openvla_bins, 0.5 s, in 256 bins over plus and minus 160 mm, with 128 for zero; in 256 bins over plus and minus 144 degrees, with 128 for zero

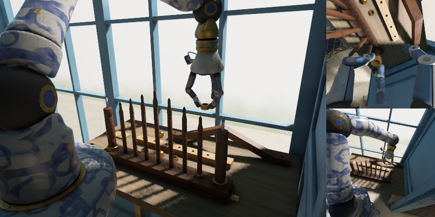R 129 -19 654, 7 92 38, 100 -6 -3, 56, tips 0 -23 147, 55 32 147, -17 11 147. Base. Camera 473, -4 -94 -34

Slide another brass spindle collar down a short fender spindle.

83 118 115 128 126 127 73 128 128 128 128 128 128 128 128 128 128 128 128
